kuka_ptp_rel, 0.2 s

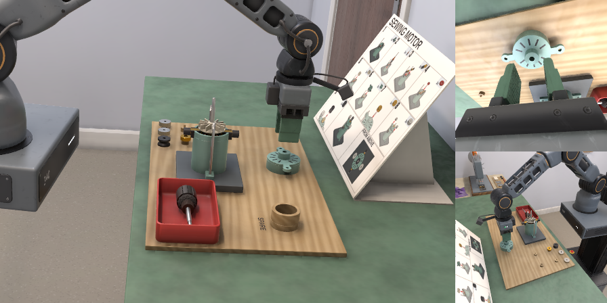R joints -17 48 76 0 57 10, 590 165 886, 0 0 -100, 12 -99 0, 36. Torso joints 482. Base. Camera 505 -1205 1409, -2 92 -39, 99 5 8

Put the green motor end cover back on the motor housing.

PTP_REL {A1 0.12, A2 1.28, A3 0.13, A4 0.00, A5 -1.40, A6 -0.13}
